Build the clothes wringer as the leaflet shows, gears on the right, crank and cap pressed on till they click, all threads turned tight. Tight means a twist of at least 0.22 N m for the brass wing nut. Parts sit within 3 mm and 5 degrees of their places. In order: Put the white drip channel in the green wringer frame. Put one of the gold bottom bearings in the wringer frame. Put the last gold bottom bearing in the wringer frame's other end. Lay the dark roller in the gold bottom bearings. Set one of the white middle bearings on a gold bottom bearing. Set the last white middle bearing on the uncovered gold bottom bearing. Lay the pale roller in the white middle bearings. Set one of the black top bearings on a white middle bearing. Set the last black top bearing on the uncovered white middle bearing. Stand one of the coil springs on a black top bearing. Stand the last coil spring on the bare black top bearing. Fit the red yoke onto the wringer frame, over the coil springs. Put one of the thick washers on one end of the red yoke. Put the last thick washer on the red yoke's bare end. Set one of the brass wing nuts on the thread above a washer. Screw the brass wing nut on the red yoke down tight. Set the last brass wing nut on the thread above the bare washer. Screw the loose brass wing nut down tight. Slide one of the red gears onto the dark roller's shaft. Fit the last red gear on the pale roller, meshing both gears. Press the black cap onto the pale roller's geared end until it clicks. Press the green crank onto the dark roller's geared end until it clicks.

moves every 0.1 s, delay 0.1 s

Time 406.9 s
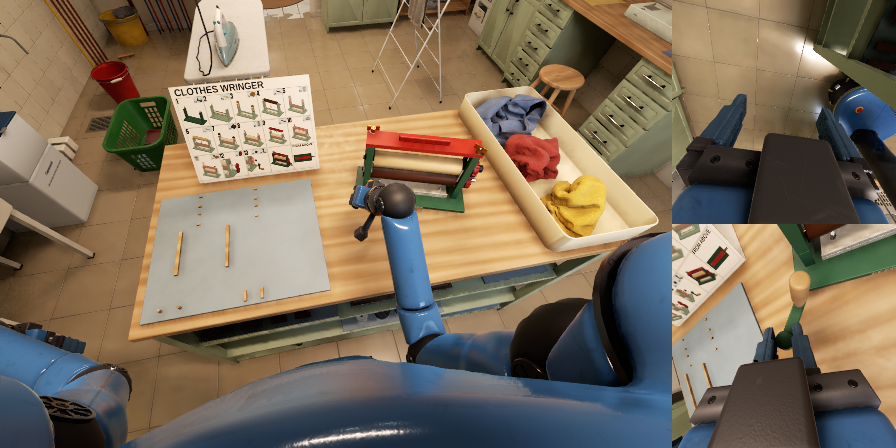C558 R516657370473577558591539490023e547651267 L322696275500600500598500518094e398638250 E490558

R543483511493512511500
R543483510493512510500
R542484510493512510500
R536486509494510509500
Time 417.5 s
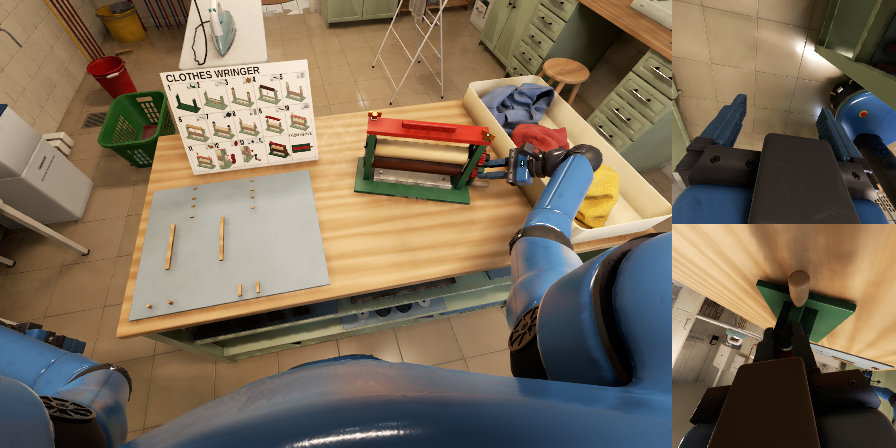C558 R606657398434562543487547413023e595618310 L321696275500600500598500518094e397638250 E490558

hold
hold
hold
hold
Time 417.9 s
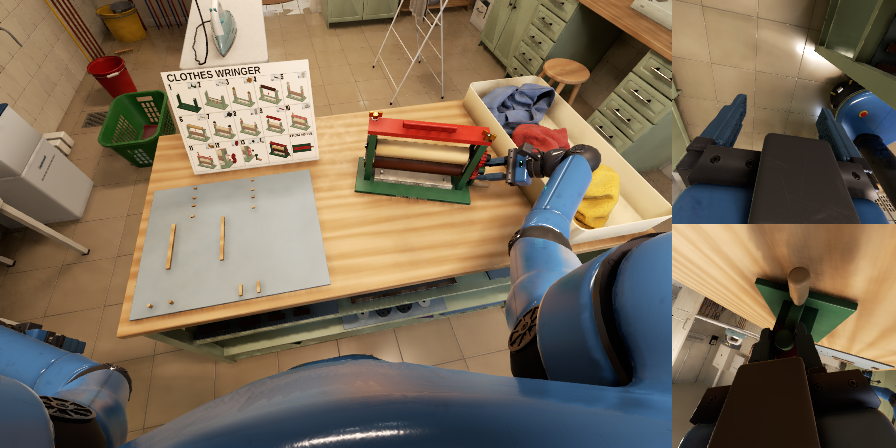C558 R606657398434562543488547413031e595618310 L322696275500600500598500518094e398638250 E490558

hold
hold
hold
R509491494500500500540
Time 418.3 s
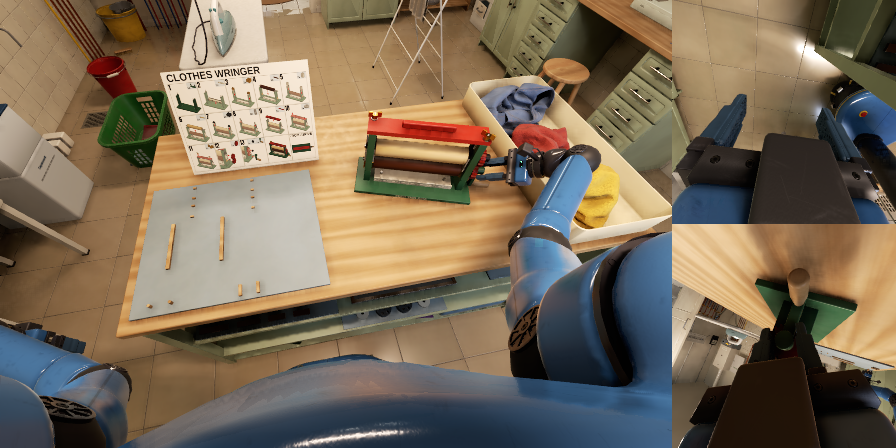C558 R606658398434562543487547413031e595618310 L322696275500600500598500518094e398638250 E490558

R519481488500500500540
R523475485500500500540
R523472484500500500540
R524468483500500500540
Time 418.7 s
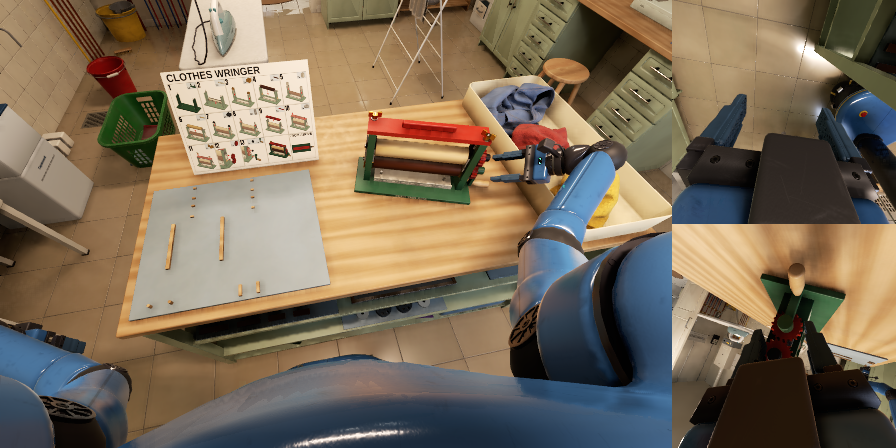C558 R614649393434562543487547413060e598617309 L322696275500600500598500518094e398638250 E490558

R524465483499499501527
R520469486
R515476489500500500500
R508487494
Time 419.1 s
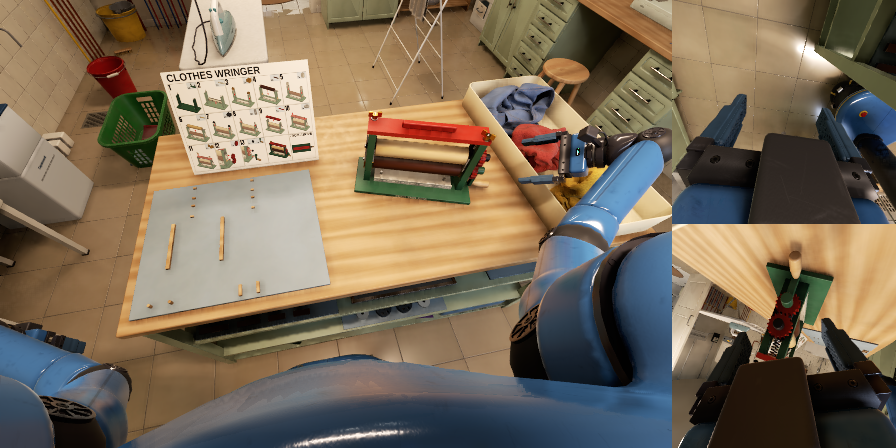C558 R624635386434562542487547412094e605612307 L322696275500600500598500518094e398638251 E490558

R503496498
hold
hold
hold
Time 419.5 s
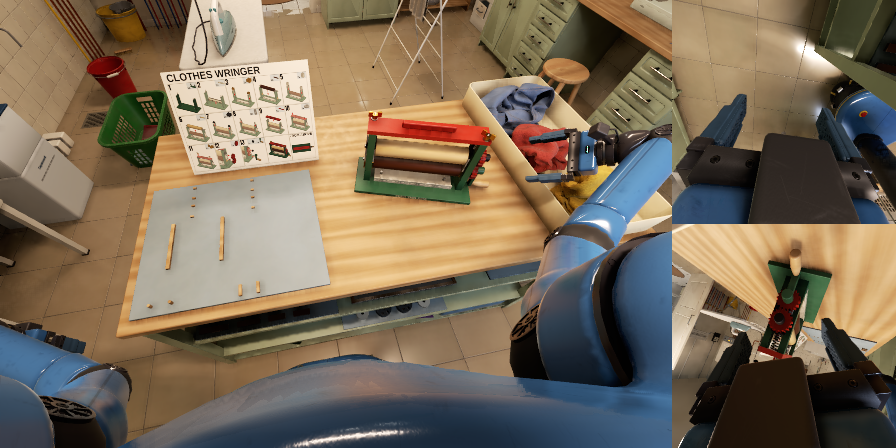C558 R625633385434562542487547412094e606611307 L322696275500600500598500518094e398638250 E490558

hold
hold
hold
hold
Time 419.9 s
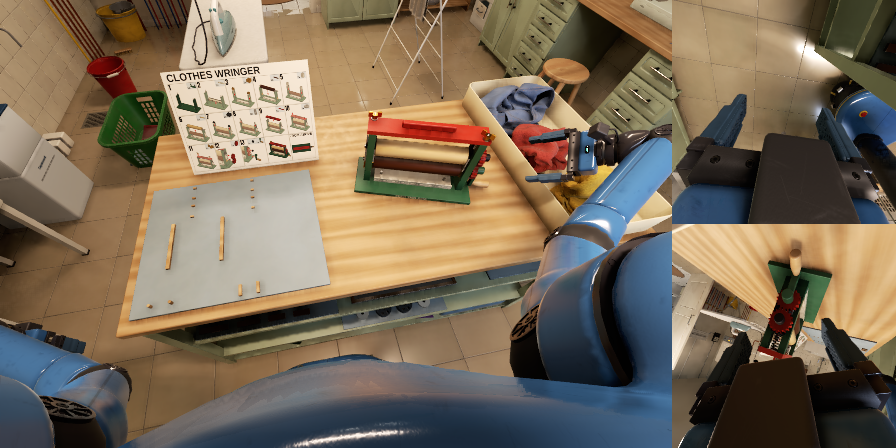C558 R625633385434562542487547412094e606611307 L322696275500600500598500518094e398638251 E490558

hold
hold
hold
hold
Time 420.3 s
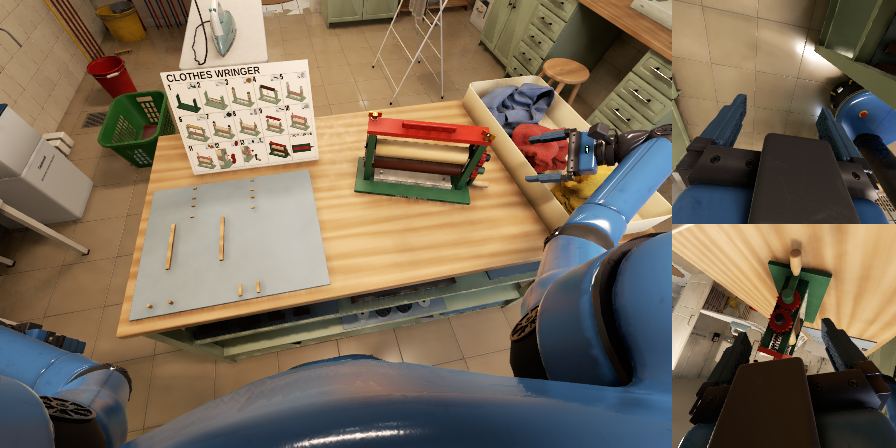C558 R625633385434562542487547412094e606611307 L322696275500600500598500518094e398638250 E490558

done
